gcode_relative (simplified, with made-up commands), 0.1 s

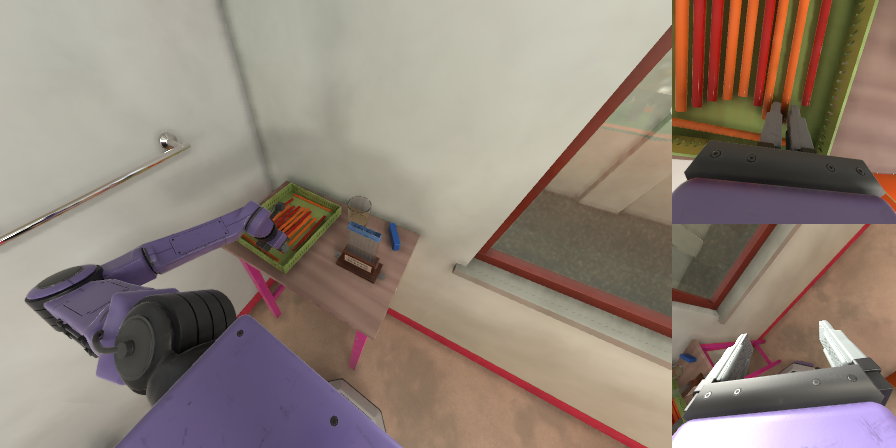R 299 -479 293, 58 -6 -81, -46 -84 -27, 94. L 373 447 26, 29 0 -96, 2 -100 0, 12. Base. Head 35 49. Camera 114 45 657, 54 38 -75, 57 -82 0

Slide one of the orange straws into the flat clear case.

T2 G91 G1 X0.2 Y0.1 Z-0.4
